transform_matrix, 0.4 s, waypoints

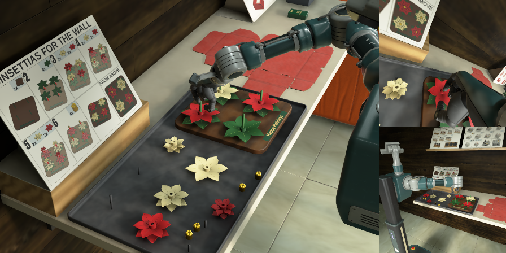R 587 -307 104, 0 -1 -100, 87 -49 0, 14, tips 17 26 107, 17 68 107, 6 43 74, -10 41 65, -21 39 59. Base. Camera 32 806 955, 38 -71 -60, -88 -47 -1
matrix: 0.486 0.874 0.001 0.587 0.874 -0.486 -0.007 -0.307 -0.006 0.005 -1.000 0.104; gripper: 0.014; thumb: 0.017 0.026 0.107; index: 0.017 0.068 0.107; middle: 0.006 0.043 0.074; ring: -0.010 0.041 0.065; little: -0.021 0.039 0.059
base: 0.000 0.000 0.000

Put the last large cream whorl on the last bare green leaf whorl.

matrix: 0.506 0.862 0.002 0.512 0.862 -0.506 -0.008 -0.182 -0.006 0.006 -1.000 0.071; index: 0.017 0.067 0.107; middle: 0.006 0.044 0.074; ring: -0.010 0.040 0.065; little: -0.021 0.038 0.059
